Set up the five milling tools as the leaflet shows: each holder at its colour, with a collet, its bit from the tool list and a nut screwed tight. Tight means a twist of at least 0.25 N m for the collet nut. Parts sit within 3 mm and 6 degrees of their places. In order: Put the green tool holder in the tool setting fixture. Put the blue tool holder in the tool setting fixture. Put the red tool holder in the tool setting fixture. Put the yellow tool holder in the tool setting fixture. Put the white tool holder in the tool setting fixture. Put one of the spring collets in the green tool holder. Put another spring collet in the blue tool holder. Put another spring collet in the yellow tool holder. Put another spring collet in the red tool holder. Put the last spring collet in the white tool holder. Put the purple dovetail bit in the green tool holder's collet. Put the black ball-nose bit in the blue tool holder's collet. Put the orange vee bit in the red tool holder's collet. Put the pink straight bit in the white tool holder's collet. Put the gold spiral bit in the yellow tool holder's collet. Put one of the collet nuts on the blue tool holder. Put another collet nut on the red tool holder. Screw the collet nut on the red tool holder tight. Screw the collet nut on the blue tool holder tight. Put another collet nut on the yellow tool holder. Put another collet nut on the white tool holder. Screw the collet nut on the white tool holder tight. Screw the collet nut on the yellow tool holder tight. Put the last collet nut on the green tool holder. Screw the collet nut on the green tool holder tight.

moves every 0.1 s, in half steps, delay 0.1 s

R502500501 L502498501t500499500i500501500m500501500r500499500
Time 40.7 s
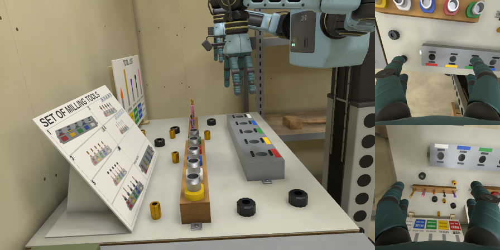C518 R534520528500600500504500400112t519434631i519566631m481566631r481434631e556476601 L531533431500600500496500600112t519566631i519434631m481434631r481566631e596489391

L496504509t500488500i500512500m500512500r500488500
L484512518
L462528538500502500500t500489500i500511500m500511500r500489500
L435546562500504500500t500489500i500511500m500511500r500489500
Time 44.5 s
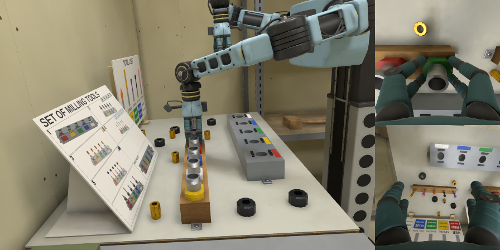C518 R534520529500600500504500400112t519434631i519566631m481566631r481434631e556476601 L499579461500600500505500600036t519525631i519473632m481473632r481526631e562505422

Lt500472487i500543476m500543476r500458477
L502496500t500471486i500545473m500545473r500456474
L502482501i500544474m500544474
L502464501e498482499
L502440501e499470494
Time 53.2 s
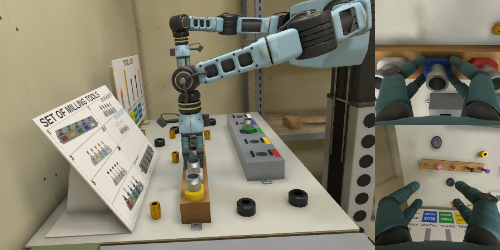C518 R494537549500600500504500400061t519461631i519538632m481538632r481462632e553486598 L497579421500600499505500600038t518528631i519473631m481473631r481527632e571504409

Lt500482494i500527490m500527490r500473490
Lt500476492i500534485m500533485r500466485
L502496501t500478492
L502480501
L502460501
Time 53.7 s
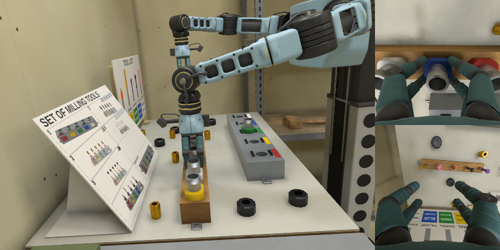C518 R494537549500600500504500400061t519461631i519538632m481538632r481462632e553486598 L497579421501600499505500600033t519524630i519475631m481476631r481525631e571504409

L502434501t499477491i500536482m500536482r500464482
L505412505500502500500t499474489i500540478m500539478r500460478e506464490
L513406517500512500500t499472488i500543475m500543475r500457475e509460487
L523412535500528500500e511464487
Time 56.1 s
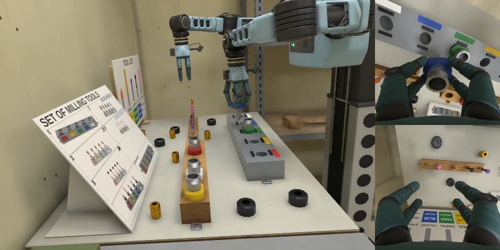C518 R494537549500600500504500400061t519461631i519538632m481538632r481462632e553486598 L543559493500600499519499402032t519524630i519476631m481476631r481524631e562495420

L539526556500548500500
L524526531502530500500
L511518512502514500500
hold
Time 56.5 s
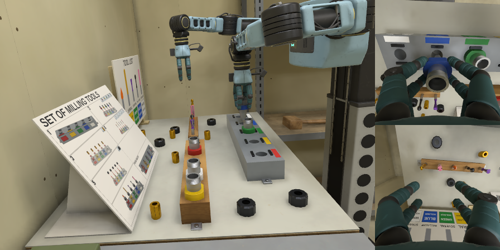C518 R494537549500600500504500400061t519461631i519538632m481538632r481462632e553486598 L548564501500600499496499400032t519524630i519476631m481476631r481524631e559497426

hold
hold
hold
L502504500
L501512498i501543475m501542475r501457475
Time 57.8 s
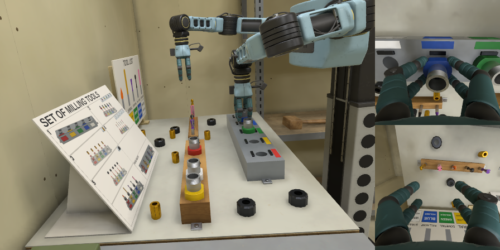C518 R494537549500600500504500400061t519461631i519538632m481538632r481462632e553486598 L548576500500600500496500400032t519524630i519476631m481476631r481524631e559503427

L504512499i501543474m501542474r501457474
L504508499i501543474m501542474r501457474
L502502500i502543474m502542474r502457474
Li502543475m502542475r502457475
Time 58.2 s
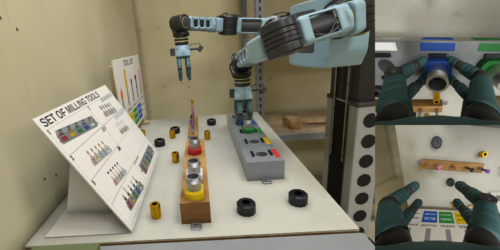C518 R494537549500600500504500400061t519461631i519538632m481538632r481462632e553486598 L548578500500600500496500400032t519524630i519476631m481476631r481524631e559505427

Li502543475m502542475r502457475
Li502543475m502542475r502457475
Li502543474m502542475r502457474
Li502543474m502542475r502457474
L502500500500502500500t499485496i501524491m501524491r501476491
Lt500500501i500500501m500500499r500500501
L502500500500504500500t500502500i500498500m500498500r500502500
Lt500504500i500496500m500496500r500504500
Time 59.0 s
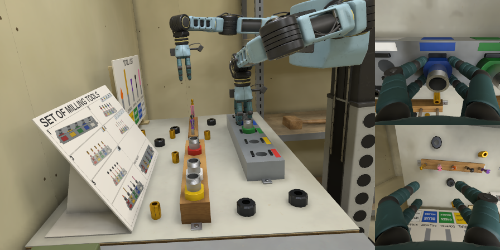C518 R494537549500600500504500400061t519461631i519538632m481538632r481462632e553486598 L548578500500600500495500400036t520526631i519474631m481474631r481526631e559505427

L502492500500500500500t500510499i500490499m500490500r500510499
L502474500t499514500i500486499m500486500r500514499
L501440498500496500500t499510501i500490500m500489501r500510500e499466494
L499402494t499504501i500495500m500495500r500505500
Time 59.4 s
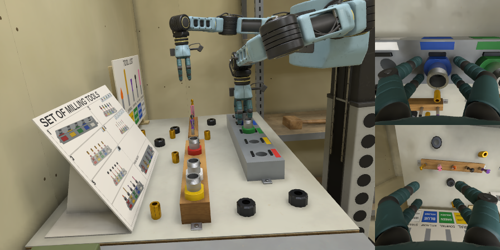C518 R494537549500600500504500400061t519461631i519538632m481538632r481462632e553486598 L548572500500600500495500400062t519539631i519462631m481462631r481539631e559503427

L490370486m500499500r500501500
L479354472
L463364454
L448390435
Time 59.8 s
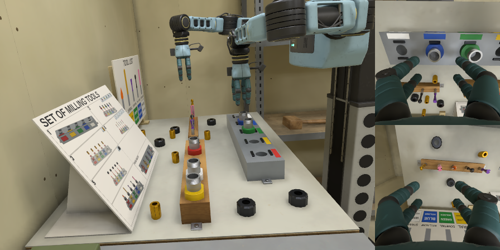C518 R494537549500600500504500400061t519461631i519538632m481538632r481462632e553486598 L543549495500600500496500400062t518539631i519461631m481461631r481539631e561492422

L431428414
L416468395e535490450
L404504382e535504452
L400532375e529514462
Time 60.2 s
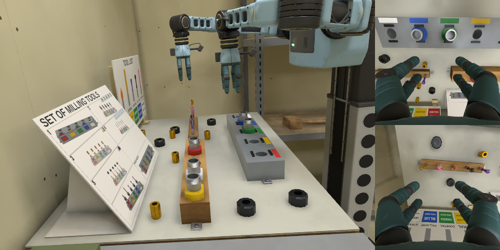C518 R494537549500600500504500400061t519461631i519538632m481538632r481462632e553486598 L528544478501600501496501400062t518539631i519461631m481461631r481539631e567489413

L397550371e525522469
L397556371
L400562373
L403564376
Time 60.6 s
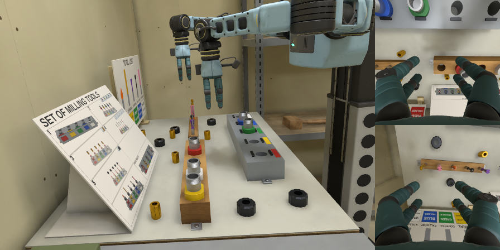C518 R494537549500600500504500400061t519461631i519538632m481538632r481462632e553486598 L510554456502600501496501400062t518539631i519461631m481461631r481539631e570493409

L414572390
L433582414497502505500
L457580443
L478568469
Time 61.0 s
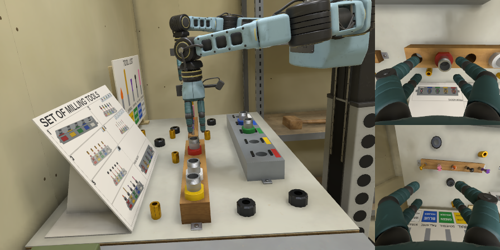C518 R494537549500600500504500400061t519461631i519538632m481538632r481462632e553486598 L498567442501600501495501400062t518539631i519461631m481461631r481539631e568499411

L492544485
L499524494
L502508500
hold
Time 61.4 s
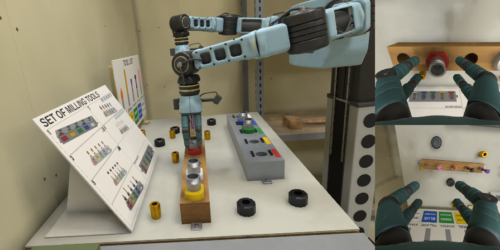C518 R494537549500600500504500400061t519461631i519538632m481538632r481462632e553486598 L498571441500600500495500400062t518539631i519461631m481461631r481539631e568502412

hold
hold
L502508501500498500500t500495500i500505500m500505500r500495500
L504518501e494502508
L504528501t500495500i500505500m500505500r500495500
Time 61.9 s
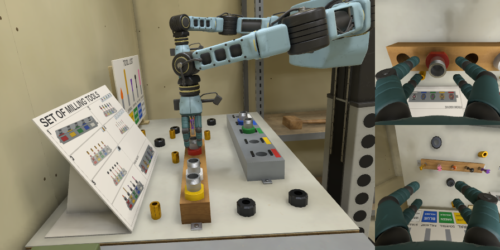C518 R494537549500600500504500400061t519461631i519538632m481538632r481462632e553486598 L498572441500600500495500400057t518536631i519463631m481463631r481537631e568502412

L504532501t500495500i500505500m500505500r500495500
L502532501t500495500i500505500m500505500r500495500
L502526501t500495500i500505500m500505500r500495500
Lt500495500i500505500m500505500r500495500
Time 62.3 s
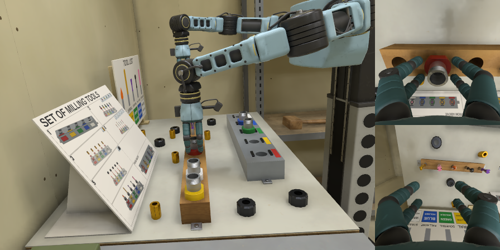C518 R494537549500600500504500400061t519461631i519538632m481538632r481462632e553486598 L498578441500600500496500400046t518530631i519469631m481469631r481531631e567504414

Lt500495500i500505500m500505500r500495500
L502500500t500498500i500505500m500505500r500495500
Lt500501500i500505500m500505500r500495500
Lt500494498i500508498m500508498r500492498
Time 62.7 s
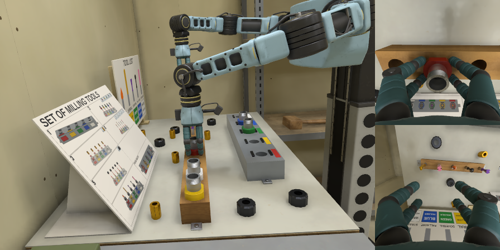C518 R494537549500600500504500400061t519461631i519538632m481538632r481462632e553486598 L498579441500600500496500400037t518527631i519474631m481474631r481527631e567504414

Lt500481494i500525491m500526490r500474491
Lt500470488i500540480m500540479r500460480
L502496501t500469486i500543475m500544475r500457475
L502484501i500543475
L502466501r500458476
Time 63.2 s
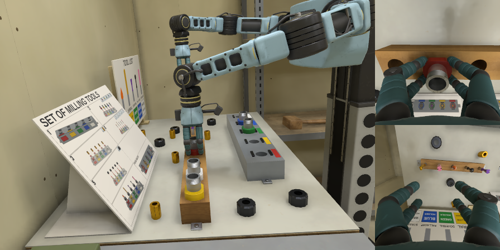C518 R494537549500600500504500400061t519461631i519538632m481538632r481462632e553486598 L498579441500600500496500400032t520523630i519475630m481476631r481524630e567504414

L502442501m500543475
L507426502
L514418499
L528426495
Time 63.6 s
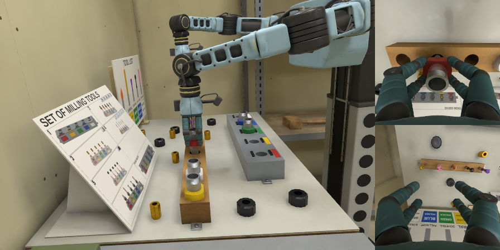C518 R494537549500600500504500400061t519461631i519538632m481538632r481462632e553486598 L499567441500600500496500400032t520523630i519475630m481476631r481524630e569500411

L560440483
L594456472e570478433
L624470460e595482420
L643480454e610486423
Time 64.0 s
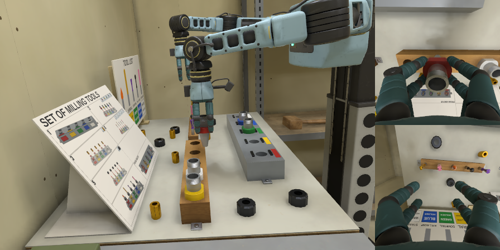C518 R494537549500600500504500400061t519461631i519538632m481538632r481462632e553486598 L514560436499600500496499400032t520523630i519475630m481476631r481524630e580496400

L649486454
L645492455
L629502463
L604512472
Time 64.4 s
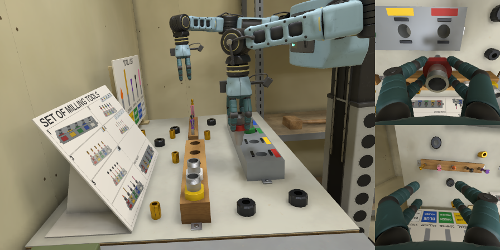C518 R494537549500600500504500400061t519461631i519538632m481538632r481462632e553486598 L538560428499600500496500400032t520523630i519475630m481476631r481524630e602496389

L570520482
L539522490
L518516498
hold
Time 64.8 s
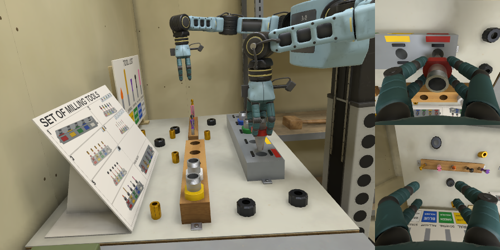C518 R494537549500600500504500400061t519461631i519538632m481538632r481462632e553486598 L544564426500600500496500400032t520523630i519475630m481476631r481524630e610496387

hold
hold
Lt498472488i501543475m501543475r501459476
hold
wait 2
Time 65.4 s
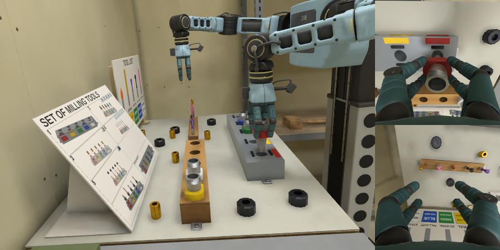C518 R494537549500600500504500400061t519461631i519538632m481538632r481462632e553486598 L545564426500600500496500400032t519523630i519475630m481476631r481524630e610496387

L501496504
hold
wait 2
L502502501
L504512501t499472488i501543475m501543475r501459476
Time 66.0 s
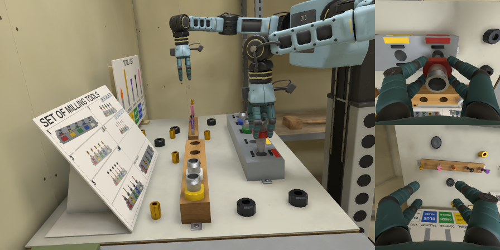C518 R494537549500600500504500400061t519461631i519538632m481538632r481462632e553486598 L545565426500600500496500400032t519523630i519475630m481476631r481524630e610496387

L504522501i501543475m501543475r501459476
L504528501i501543475m501543475r501459476
L503534503i501543475m501543475r501458476
L503536503i501543475m501543475r501458476
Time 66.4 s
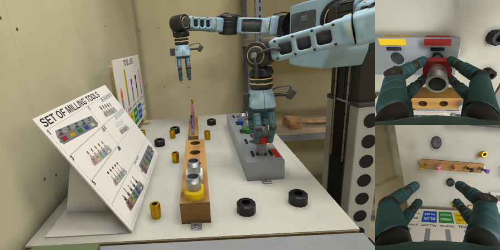C518 R494537549500600500504500400061t519461631i519538632m481538632r481462632e553486598 L545571426500600500496500400032t519523630i519475630m481476631r481524630e609497387

L503532503i501543475m501543475r501458476
L502528501i501543475m501543475r501459476
L502520501i501543475m501543475r501459476
L502516501i501543475m501543475r501458476
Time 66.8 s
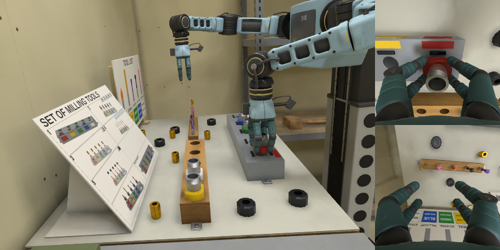C518 R494537549500600500504500400061t519461631i519538632m481538632r481462632e553486598 L545577426500600500496500400032t519523630i519475630m481476631r481524630e608499388

L503510503i501543474m501543474r501458475
L501506504i501543474m501543474r502458475
Li502543474m502543474r502458475
L502498501i502543474m502543474r502458475
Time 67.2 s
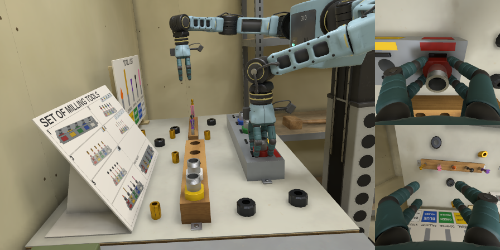C518 R494537549500600500504500400061t519461631i519538632m481538632r481462632e553486598 L545578426500600500496500400032t519523630i519476630m481476630r481524630e607499388

Li502543474m502543474r502458475
Li502543474m502543474r502458475
Li502543474m502543474r502458475
Li502543474m502543474r502458475
L503500503t499485496i501524491m501524491r501477491
L503500503500502500500t500501500i500501500m500501500r500501500
Lt500502500i500498500m500498500r500502500
Lt500503500i500496500m500496500r500503500
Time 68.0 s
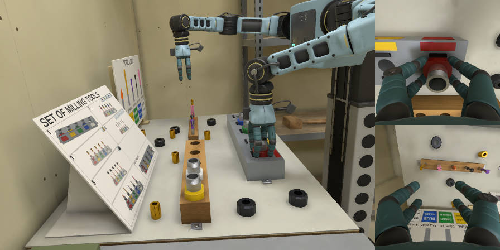C518 R494537549500600500504500400061t519461631i519538632m481538632r481462632e553486598 L545578426500600500495500400036t519526630i519474631m481474631r481527631e607499388

L502492501t500506500i500493500m500493500r500506500
L502478501500498500500t499507500i500493500m500493500r500506500
L502452501i500495500m500495500r500506500
L500420502t499502500i500498500m500498500r500503500
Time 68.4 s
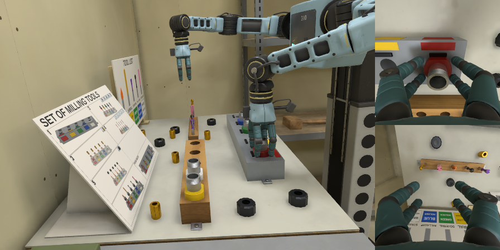C518 R494537549500600500504500400061t519461631i519538632m481538632r481462632e553486598 L545575426500600500496500400050t519533630i519467631m481468631r481533631e608498388

L500400502r500501500
L502394501t500500501
L502410501
L502432501
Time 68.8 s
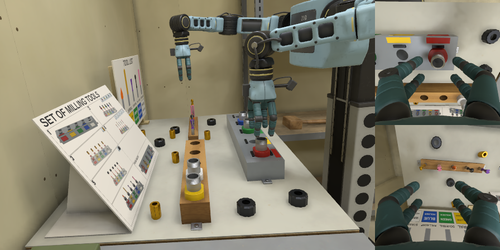C518 R494537549500600500504500400061t519461631i519538632m481538632r481462632e553486598 L545559426499600500496500400050t518533631i519467631m481467631r481534631e611496387

L500458502
hold
hold
L502496501
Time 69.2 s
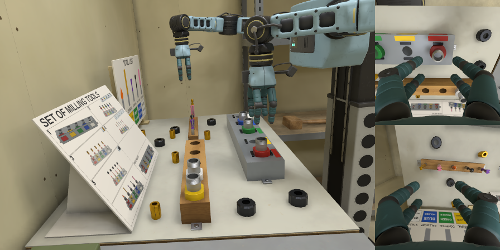C518 R494537549500600500504500400061t519461631i519538632m481538632r481462632e553486598 L545553426500600500496500400050t518533631i519467631m481467631r481534631e611495387

hold
L502498501
B501501501
B508505510
B520512526
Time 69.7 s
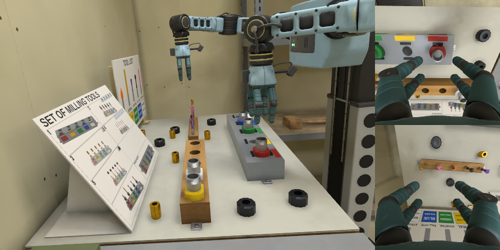C518 R493537547500600500505500400061t519461631i519538632m481538632r481462632e551486596 L545553425500600500497500400050t518533631i519467631m481467631r481534631e611495386

B530519540
B534523546
B532521541
B522514528
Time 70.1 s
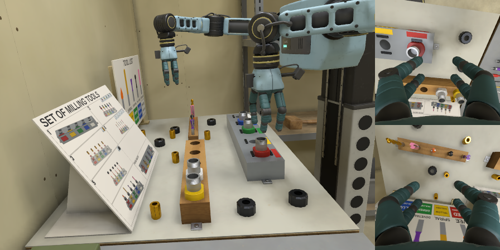C518 R475538518501600500518500402061t519461631i519538632m481538632r481462632e528486575 L542554403501600501509501400050t518533631i519467631m481467631r481534631e614495374

hold
hold
hold
hold
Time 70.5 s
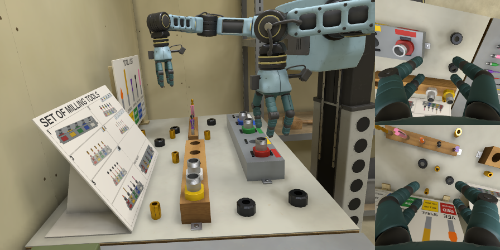C518 R476536516500600500519500402061t519461631i519538632m481538632r481462632e525486573 L545552402499600500511500401050t518533631i519467631m481467631r481534631e616495372

hold
hold
hold
hold
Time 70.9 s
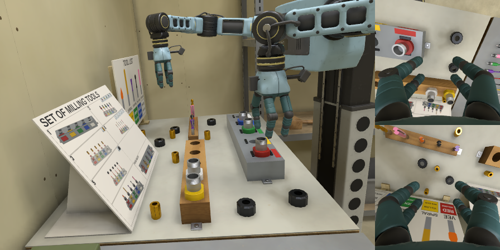C518 R475537514500600500520500402061t519461631i519538632m481538632r481462632e525486572 L544554400500600500511500401050t518533631i519467631m481467631r481534631e615495372

hold
hold
hold
hold
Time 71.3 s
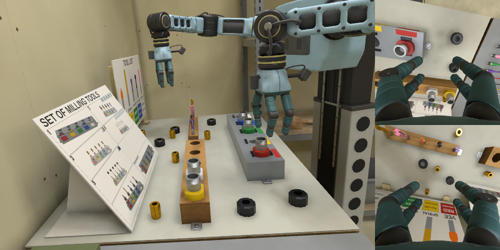C518 R475537514500600500520500402061t519461631i519538632m481538632r481462632e525486572 L544553401500600500511500401050t518533631i519467631m481467631r481534631e615495372

L484498496t500502500i500497501m500497501r500502501
L464496487500502500500t500505500i500494501m500494501r500505501
L422496470500506500500m500495500
L385498455500508500500i500497500r500503500
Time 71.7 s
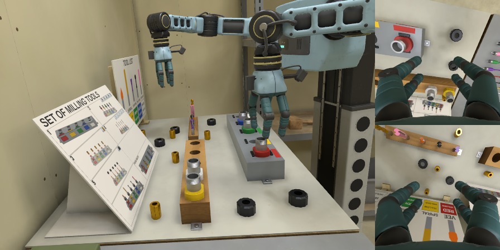C518 R475537514500600500520500402061t519461631i519538632m481538632r481462632e525486572 L538553398500600501510501401058t518537631i519463631m481463632r481537631e610495373

L358504443498512500500
L347514440499514502500
L351530441497514503500e366510548
L363544446497514503500e373514561
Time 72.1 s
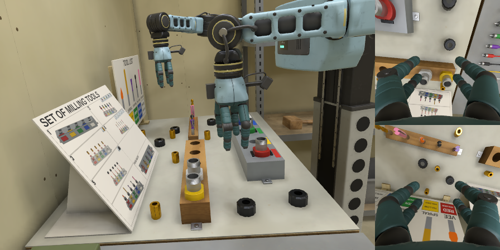C518 R475537514500600500520500402061t519461631i519538632m481538632r481462632e525486572 L509557387502600502502502400060t518538631i519462631m481462631r481538631e588497378

L390562456497512505500e390524563
L417574467497510505500e414530561
L452572481
L477556489495504503500
